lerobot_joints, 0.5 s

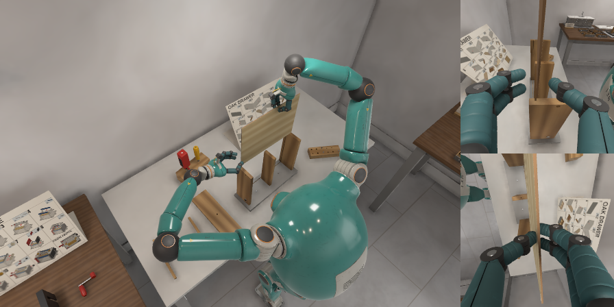R joints 159 66 -98 87 -48 104 -125, 402 -156 531, 14 3 -99, 99 0 14, 0, tips 0 -7 144, 12 6 146, -12 6 146. L joints 104 88 -86 121 -4 36 -174, 405 64 347, 0 -95 -30, -100 1 0, 31, tips 0 25 145, 12 -24 147, -12 -23 146. Torso joints 452. Base. Camera -181 536 1403, 48 -36 -80, -61 -79 -2
{"right_j1.pos": 159.5, "right_j2.pos": 66.0, "right_j3.pos": -98.0, "right_j4.pos": 87.4, "right_j5.pos": -47.7, "right_j6.pos": 103.9, "right_j7.pos": -124.7, "right_grip.pos": 0, "right_thumb_x.pos": 0.0, "right_thumb_y.pos": -6.7, "right_thumb_z.pos": 143.8, "right_index_x.pos": 11.5, "right_index_y.pos": 6.0, "right_index_z.pos": 146.3, "right_middle_x.pos": -11.5, "right_middle_y.pos": 6.0, "right_middle_z.pos": 146.0, "left_j1.pos": 104.1, "left_j2.pos": 88.4, "left_j3.pos": -85.6, "left_j4.pos": 121.3, "left_j5.pos": -4.5, "left_j6.pos": 35.7, "left_j7.pos": -173.6, "left_grip.pos": 25, "left_thumb_x.pos": 0.0, "left_thumb_y.pos": 24.7, "left_thumb_z.pos": 145.3, "left_index_x.pos": 11.5, "left_index_y.pos": -23.8, "left_index_z.pos": 146.6, "left_middle_x.pos": -11.5, "left_middle_y.pos": -23.4, "left_middle_z.pos": 146.4, "t1.pos": 452.3, "forward.pos": 0.0, "left.pos": 0.0, "turn_left.pos": 0.0}

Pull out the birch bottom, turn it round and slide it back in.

{"right_j1.pos": 160.5, "right_j2.pos": 65.9, "right_j3.pos": -99.5, "right_j4.pos": 87.3, "right_j5.pos": -47.0, "right_j6.pos": 103.3, "right_j7.pos": -125.3, "right_grip.pos": 0, "right_thumb_x.pos": 0.0, "right_thumb_y.pos": 28.3, "right_thumb_z.pos": 117.2, "right_index_x.pos": 11.5, "right_index_y.pos": -30.0, "right_index_z.pos": 120.3, "right_middle_x.pos": -11.5, "right_middle_y.pos": -26.8, "right_middle_z.pos": 124.0, "left_j1.pos": 100.8, "left_j2.pos": 87.0, "left_j3.pos": -81.8, "left_j4.pos": 123.0, "left_j5.pos": -6.7, "left_j6.pos": 32.4, "left_j7.pos": -171.2, "left_grip.pos": 25, "left_thumb_x.pos": 0.0, "left_thumb_y.pos": 25.1, "left_thumb_z.pos": 145.2, "left_index_x.pos": 11.5, "left_index_y.pos": -24.4, "left_index_z.pos": 146.7, "left_middle_x.pos": -11.5, "left_middle_y.pos": -23.7, "left_middle_z.pos": 146.5, "t1.pos": 452.4, "forward.pos": 0.0, "left.pos": 0.2, "turn_left.pos": 0.0}
